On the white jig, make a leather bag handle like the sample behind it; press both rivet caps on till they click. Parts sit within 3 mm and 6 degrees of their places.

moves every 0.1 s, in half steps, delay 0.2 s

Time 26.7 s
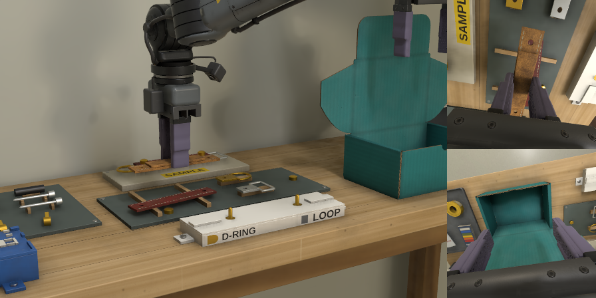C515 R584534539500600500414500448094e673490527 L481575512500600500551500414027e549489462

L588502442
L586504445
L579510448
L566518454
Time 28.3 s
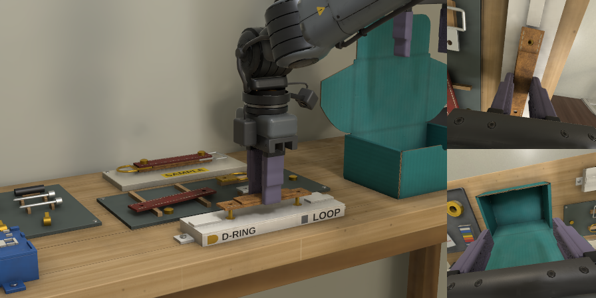C515 R584534539500600500414500448094e673490528 L514583490500600500550500414027e574485438

hold
hold
L500506500
L500512500
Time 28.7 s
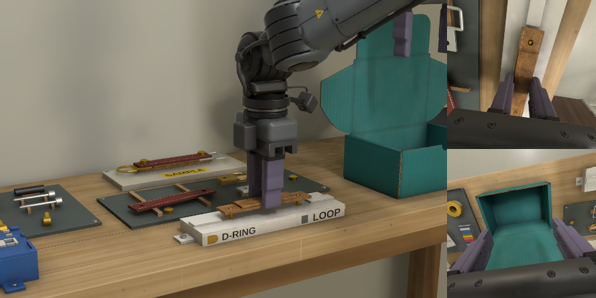C515 R584534539500600500414500448094e673490528 L514584490500600500550500414027e573485438

L500512500
L500510500
L500506500
hold
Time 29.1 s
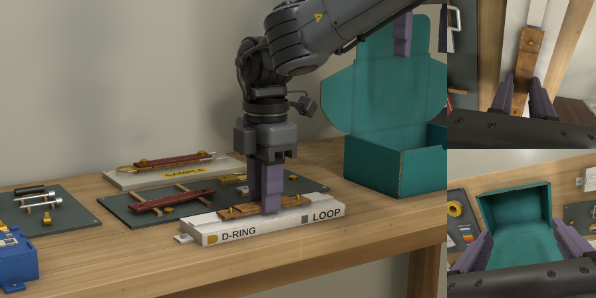C515 R584534539500600500414500448094e673490528 L514586490500600500550500414027e573486438

hold
L502500499500500500510
hold
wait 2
L500498500
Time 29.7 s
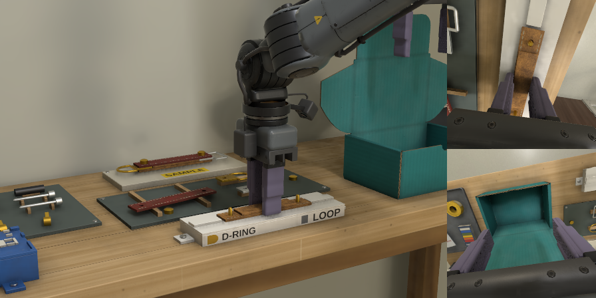C515 R584534539500600500414500448094e673490528 L515587490500600500550500414027e572486438

L500484500
L499468503500500500496
L495454521
L490450544
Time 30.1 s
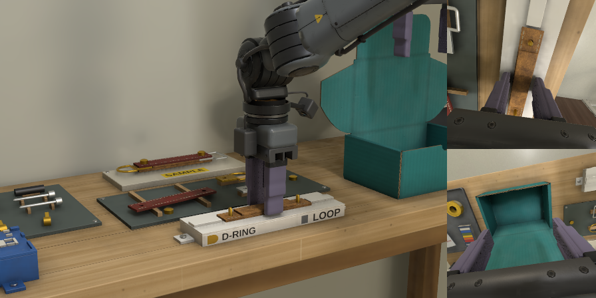C515 R584534539500600500414500448094e673490528 L515585490500600500550500414037e573486438

L486462567
L485482580
L482496590
L482504585
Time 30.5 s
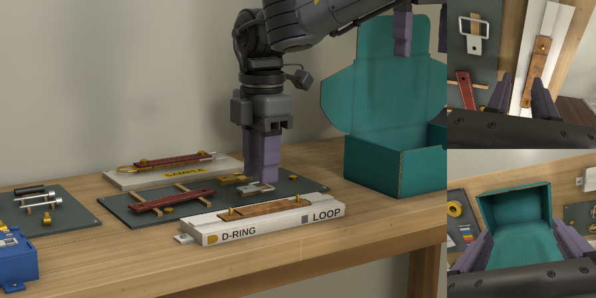C515 R584534539500600500414500448094e673490528 L513576498500600500550500414033e574487442

L487518569
L490530548
L494532525
L498528507
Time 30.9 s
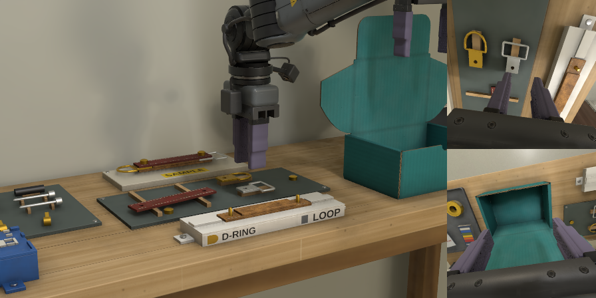C515 R584534539500600500414500448094e673490528 L509577516500600500550500414033e564489453

L500516500e487500500
hold
hold
L502500499
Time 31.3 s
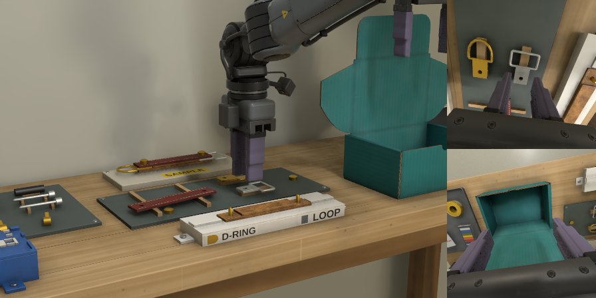C515 R584534539500600500414500448094e673490528 L509583520500600500550500414033e560490456

hold
hold
L500514500
L502526499
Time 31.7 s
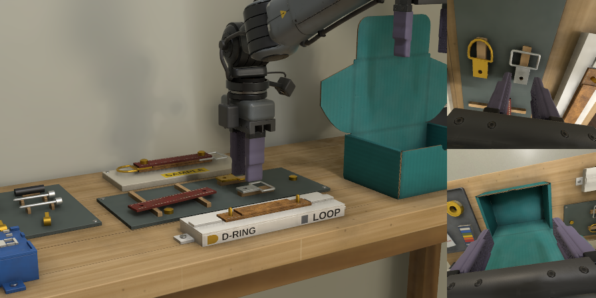C515 R584534539500600500414500448094e673490528 L508583519500600500550500414033e560490456

L500526500
L500520500
L500510500
L500504500
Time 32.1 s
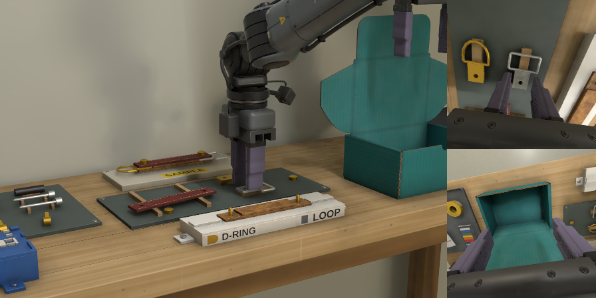C515 R584534539500600500414500448094e673490528 L509587519500600500550500414033e558490457

hold
L500500500500500500467
hold
hold
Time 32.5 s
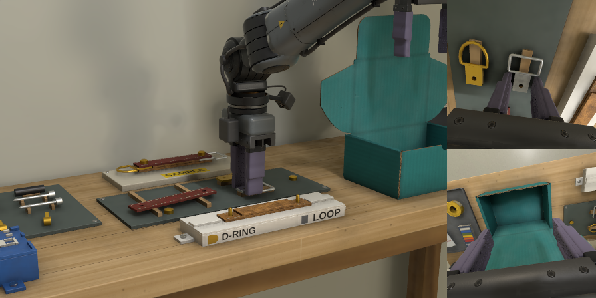C515 R584534539500600500414500448094e673490528 L509589520500600500550500414033e558490458

hold
hold
hold
hold
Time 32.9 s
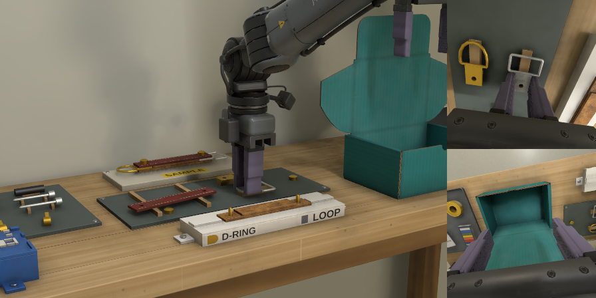C515 R584534539500600500414500448094e673490528 L509589519500600500550500414023e558490458

hold
L500478500
L503456497
L520442478
L540440458
L558460436
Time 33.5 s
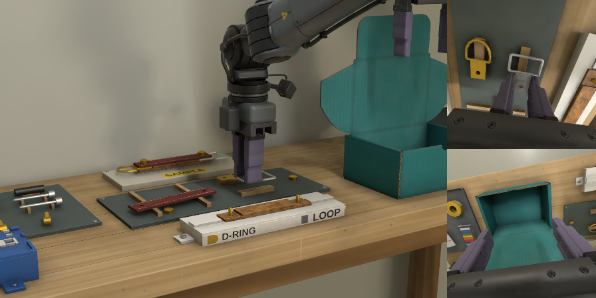C515 R584534539500600500414500448094e673490528 L509582519500600500550500414023e560490456

L568484428
L567502427e548474427
L560512436e532474437
L535524462
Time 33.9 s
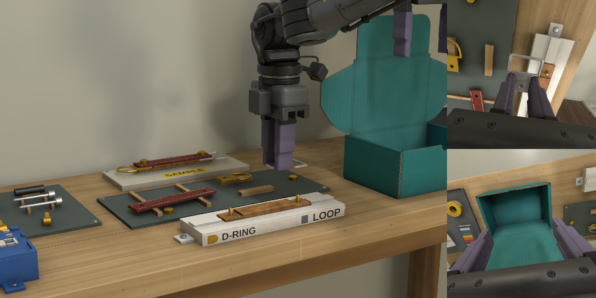C515 R584534539500600500414500448094e673490527 L522575505500600500550500414023e574487442

L511532490
L498520501
L500506500
hold
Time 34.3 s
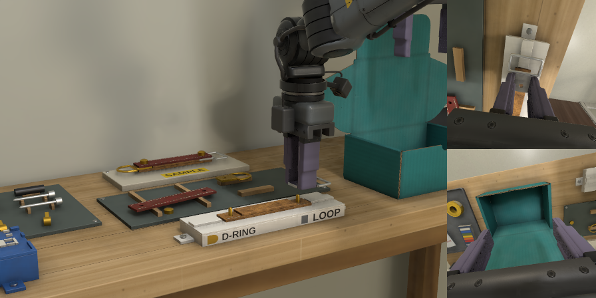C515 R584534539500600500414500448094e673490527 L528580498500600500550500414023e577483434

hold
L498506501500498500500
L498512501
L500512500
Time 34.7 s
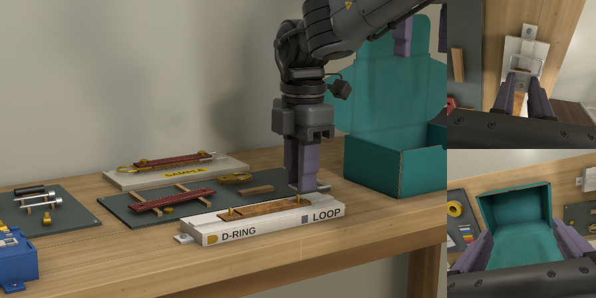C515 R584534539500600500414500448094e673490528 L529580498500600500550500414023e577484434

L500510500
L500510500
L500508500
hold
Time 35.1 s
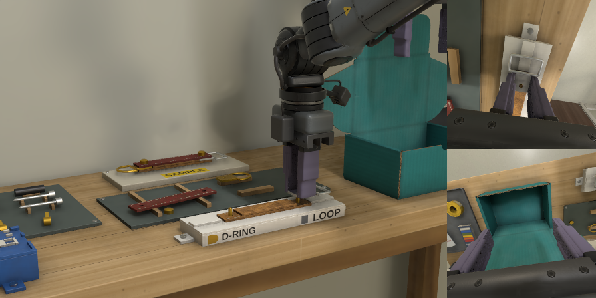C515 R584534539500600500414500448094e673490528 L528583498500600500551500414023e576484435

L500502500
hold
hold
L502506499
L502512499
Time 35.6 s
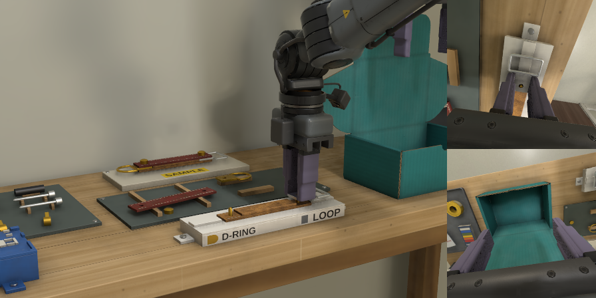C515 R584534539500600500414500448094e673490528 L528584498500600500551500414023e575484435

L500510500
hold
hold
hold
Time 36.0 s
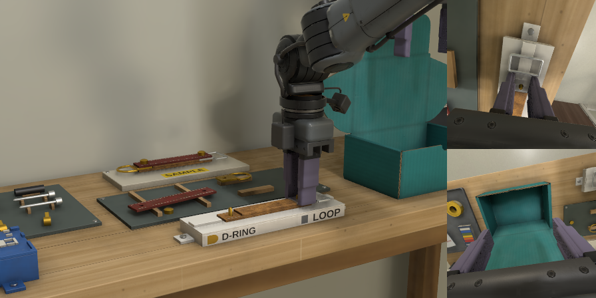C515 R584534539500600500414500448094e673490528 L529586498500600500551500414023e575484436

L500500500500500500510
hold
hold
hold
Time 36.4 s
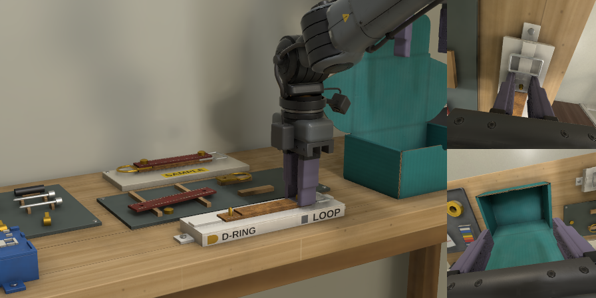C515 R584534539500600500414500448094e673490528 L529586498500600500551500414030e575484436

L500496500
L501480502
L498464505
L483454523
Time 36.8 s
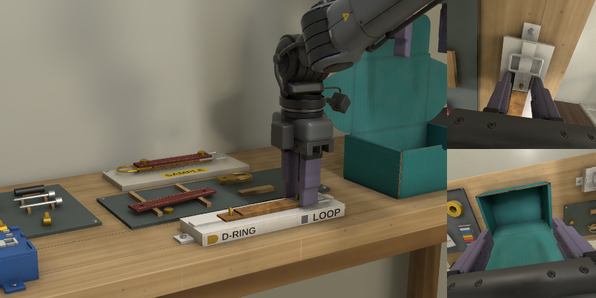C515 R584534539500600500414500448094e673490528 L528585498500600500551500414033e575484436

L463454545
L447470566
L442488574
L438496576
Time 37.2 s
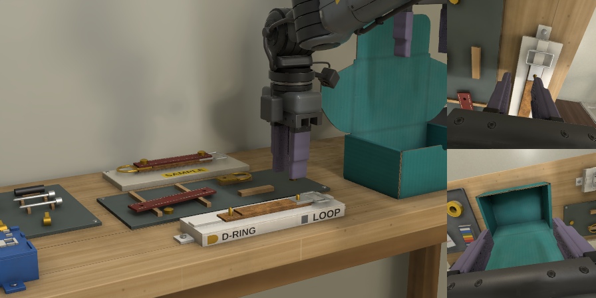C515 R584534539500600500414500448094e673490527 L523576505500600500551500414033e576485438

L436498576e436514570
L438500576
L439504573
L449516565
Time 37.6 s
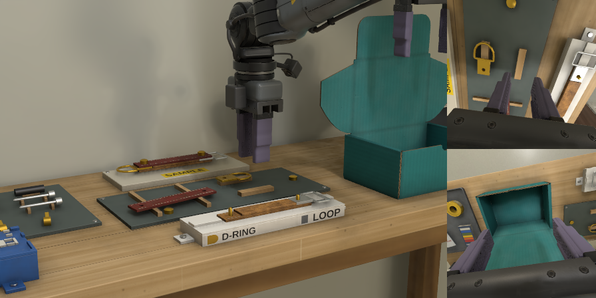C515 R584534539500600500414500448094e673490528 L509575522500600500551500414033e564489454

L461528550
L480532527
L495530508
L499520498500498500500
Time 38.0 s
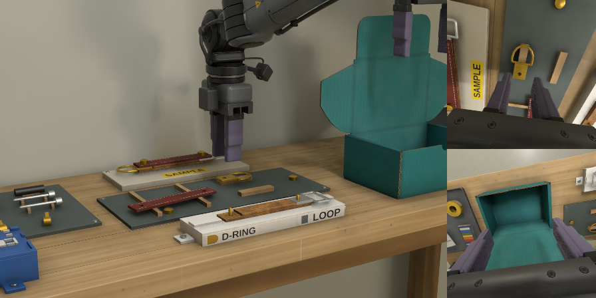C515 R584534539500600500414500448094e673490528 L499579535500600500551500414033e551489468

hold
hold
L502500499
hold
hold
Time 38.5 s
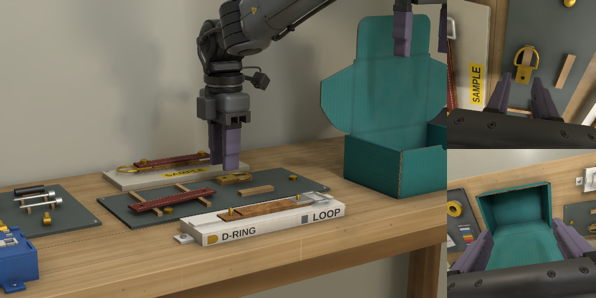C515 R584534539500600500414500448094e673490528 L499583535500600500552500414033e549488471

L502512499500502500500
L504526499
L502528499
L500520500
L500510500
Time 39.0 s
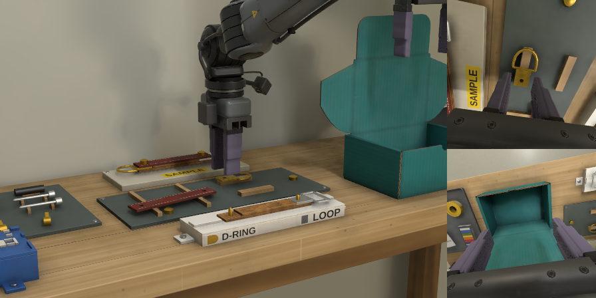C515 R584534539500600500414500448094e673490528 L500586535500600500551500414033e548488472

hold
hold
L500500500500500500467
hold
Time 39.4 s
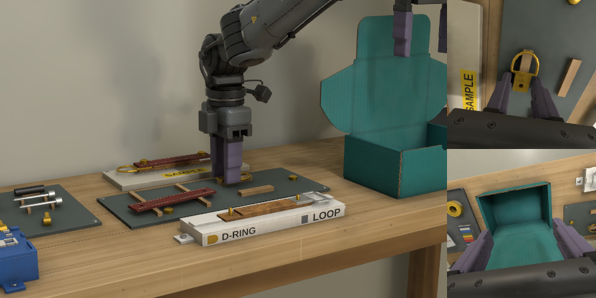C515 R584534539500600500414500448094e673490528 L500588535500600500551500414033e547488473

hold
hold
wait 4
L500482500500504500500
L499464498500512500500
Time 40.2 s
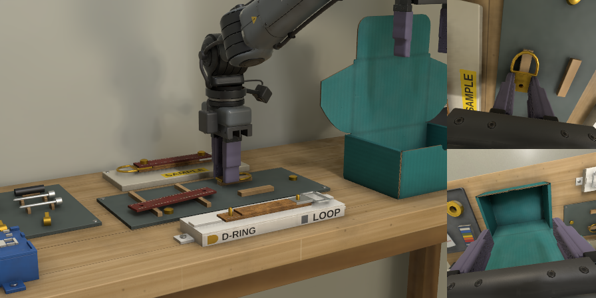C515 R584534539500600500414500448094e673490528 L500588535500600500551500414023e547488473

L499456492500536500500
L501456485500560500500
L501462474500570500500e489500457
L500472466500570500500
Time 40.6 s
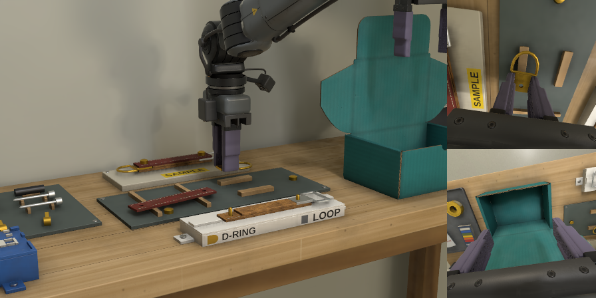C515 R584534539500600500414500448094e673490527 L500582534500600500539500408023e549489469

L499482458499572498500
L501488455499570498500
L502494452500570500500
L502498452500570500500
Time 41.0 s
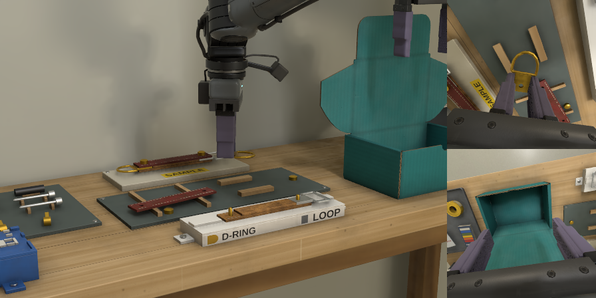C515 R584534539500600500414500448094e673490527 L500575527500600500485500401023e547488459

L502500452499572498500
L500500453499570498500
L500500453500570500500
L501500451500570500500
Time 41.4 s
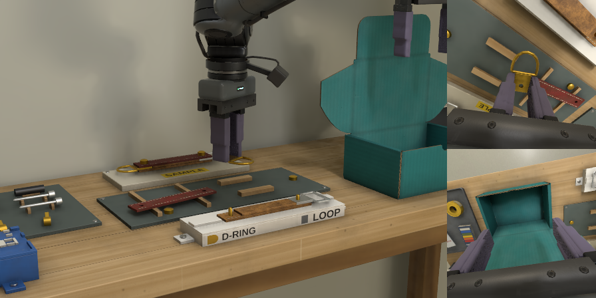C515 R584534539500600500414500448094e673490527 L500574515500600500431500428023e540485447

L501500451499570498500
L502500452499570498500
L500500453500570500500
L501500451500570500500
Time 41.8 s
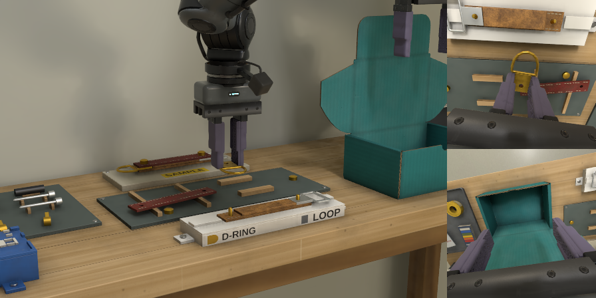C515 R584534539500600500414500448094e673490527 L500574506500600500405500467023e533481439

L502500452500570500500
L500500453500570500500
L500502453499572498500
L500502453499572498500
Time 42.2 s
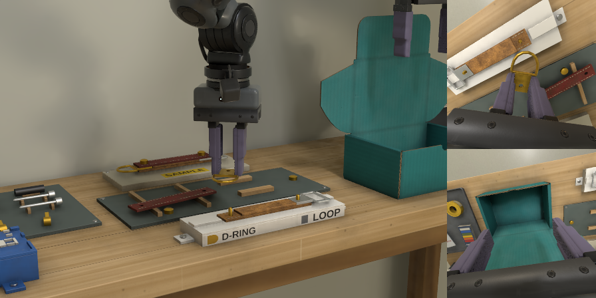C515 R584534539500600500414500448094e673490527 L501574495500600500402500521023e524473429

L501506455502570499500
L502514459502566499500
L502524476500550500500
L500528494500532500500
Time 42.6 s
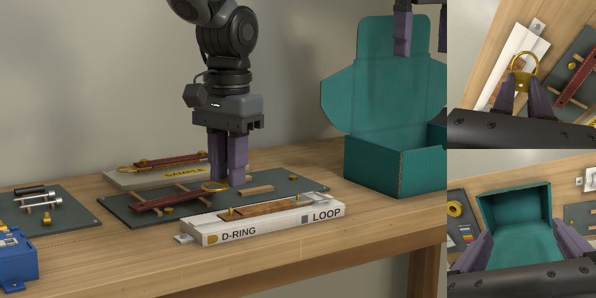C515 R584534539500600500414500448094e673490527 L501575485500600500428500569023e516463423

L501518502
hold
L499500498
L500500500500500500500
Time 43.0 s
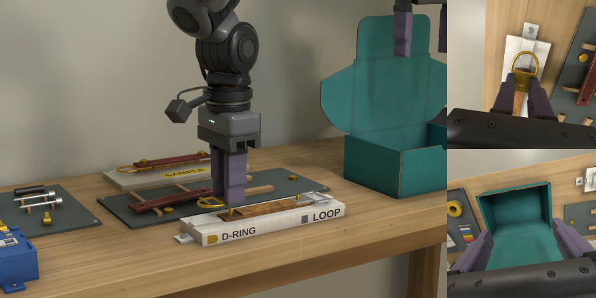C515 R584534539500600500414500448094e673490528 L501580482501600500449500586023e514462424

hold
L498506501499502503500
L498514501
L499514503500500500500
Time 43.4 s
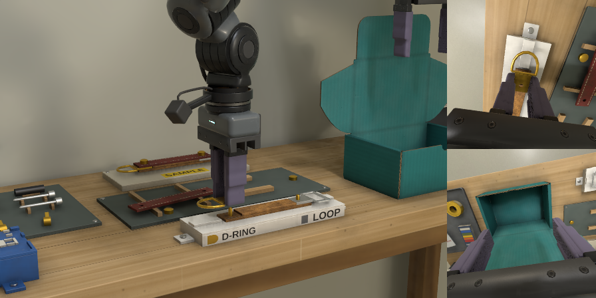C515 R584534539500600500414500448094e673490528 L501581481500600500449500586023e514463424

L500510500
L500508500
L500508500
hold
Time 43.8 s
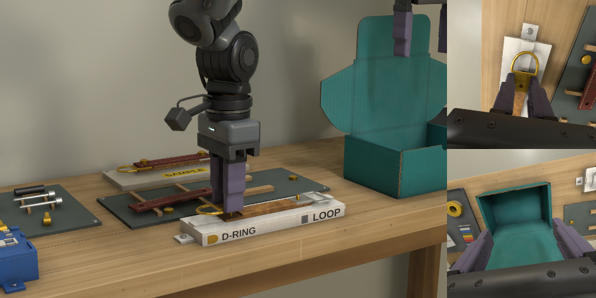C515 R584534539500600500414500448094e673490528 L501583482500600500450500586023e515464425

L500502500
hold
hold
L500506500
L499512498
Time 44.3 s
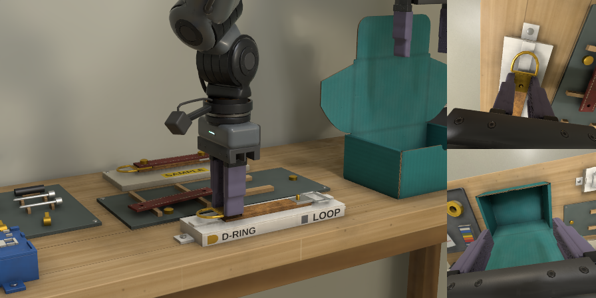C515 R584534539500600500414500448094e673490528 L501584482500600500449500586023e515465426

hold
L498502501
hold
hold
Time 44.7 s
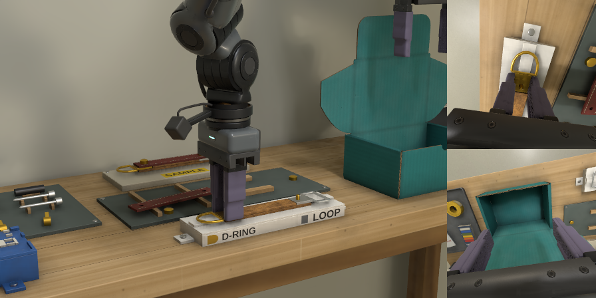C515 R584534539500600500414500448094e673490528 L501586481500600500449500586023e516465426

L500500500
L500500500500500500510
hold
hold
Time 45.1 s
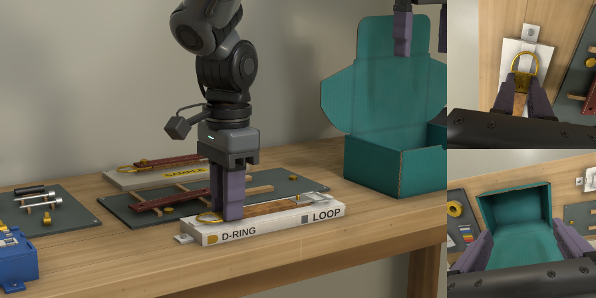C515 R584534539500600500414500448094e673490528 L501586482500600500449500586023e516465427

hold
L500498500
L500482500
L497466503500498500504
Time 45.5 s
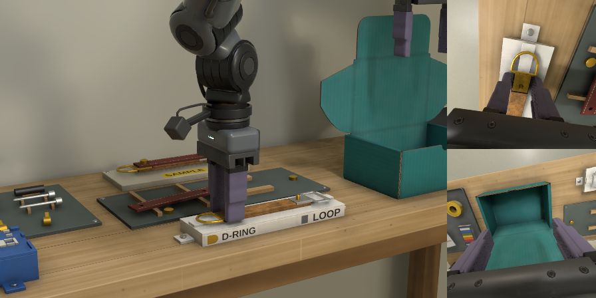C515 R584534539500600500414500448094e673490528 L501586482500600500449500586033e516465427

L482456520500496500500
L467454538500494500500
L450468556500492500500
L443486566500490500500
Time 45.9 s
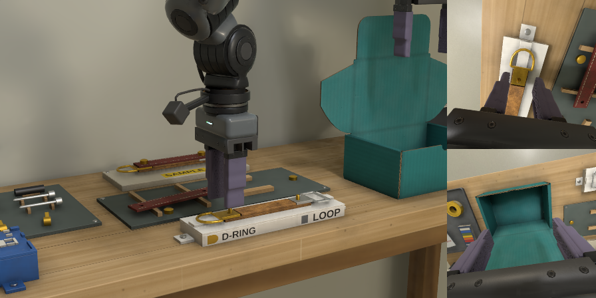C515 R584534538500600500414500448094e673490527 L499580483500600500448500586037e514463425

L441496571500490500500
L440504569500492500500
L450518556500492500500
L464530541500492500500
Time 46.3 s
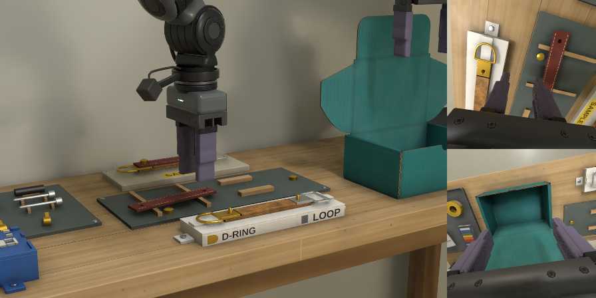C515 R584534539500600500414500448094e673490528 L487575497500600500442500582037e510466436

L482534521
L494528507500498500500
L499516498
hold
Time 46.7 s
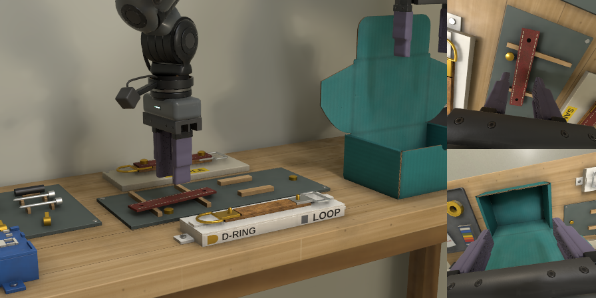C515 R584534539500600500414500448094e673490528 L479581507500600500438500579037e510470452

L500500500
hold
L500502500
L500514500
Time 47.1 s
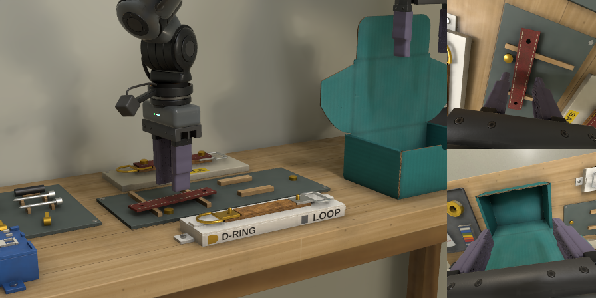C515 R584534539500600500414500448094e673490528 L479583506500600500438500578037e510471452

L503524501
L503526501
L500522500
L498512501
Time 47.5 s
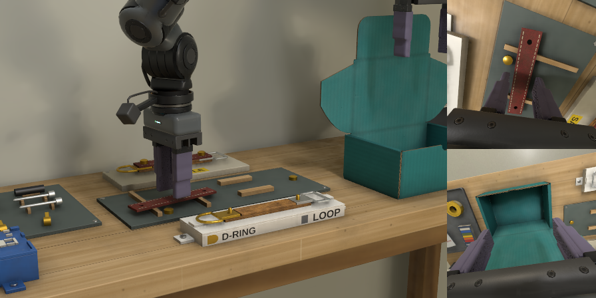C515 R584534539500600500414500448094e673490528 L479586506500600500438500578037e511471454

hold
hold
L502500499499500503463
hold
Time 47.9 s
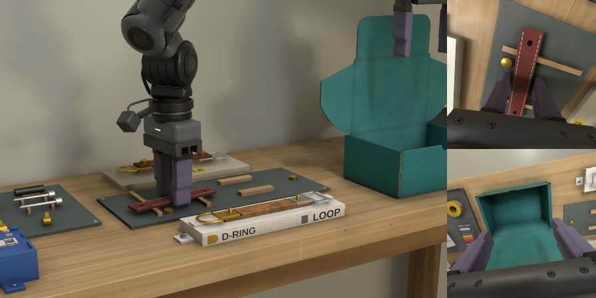C515 R584534539500600500414500448094e673490528 L479588507500600500438500578037e512472456

L500500500500500500500
hold
hold
hold
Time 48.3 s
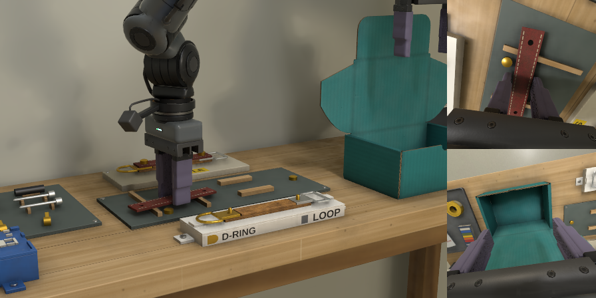C515 R584534539500600500414500448094e673490528 L479588507499600500438500578028e512472456

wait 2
L499480498
L505458496
L523442487500504500500
L549440478499508498500
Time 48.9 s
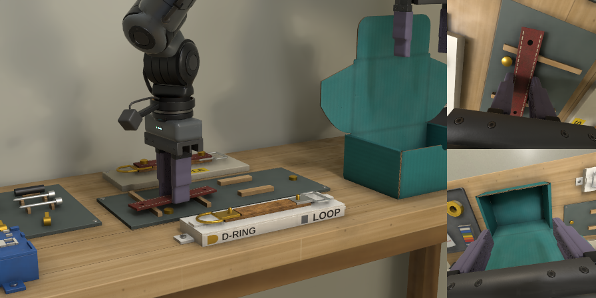C515 R584534539500600500414500448094e673490527 L479587507499600500438500578027e511472455

L575458466499508498500
L589480459499508498500e520490427
L596496454502508499500e527492433
L594502455502510499500
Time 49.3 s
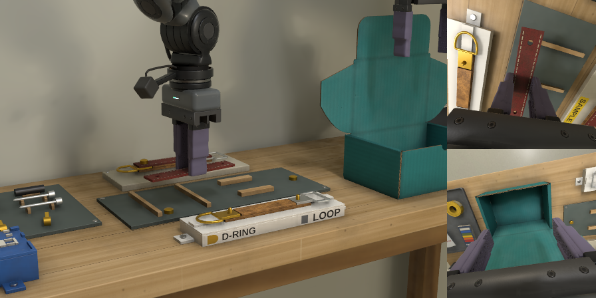C515 R583534539500600500414500448094e673490527 L489575502499600500441500581027e511468440

L587510460500510500500
L573518467500506500500
L544526480499504498500
L514530493
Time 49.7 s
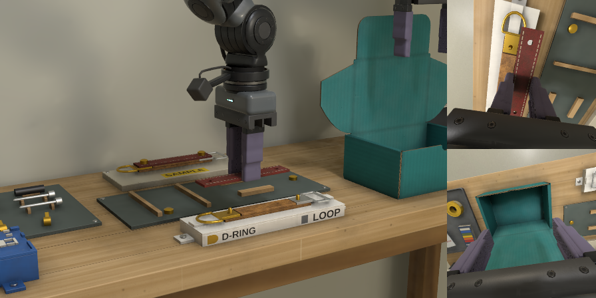C515 R584534538500600500414500448094e673490527 L509575492499600500447500585027e516466427

L499520503
hold
hold
hold
